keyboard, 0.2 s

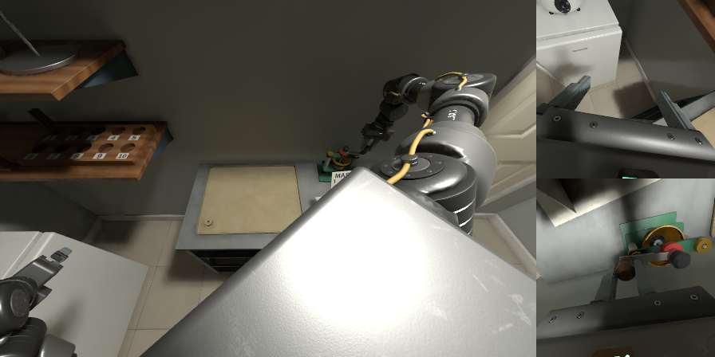R 463 595 613, -5 100 0, -100 -5 1, 29. L -546 475 68, -61 69 38, 54 0 84, 110. Base. Head -41 54. Camera 812, 0 81 59, 100 0 0

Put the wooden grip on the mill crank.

R> f1 w3 z13
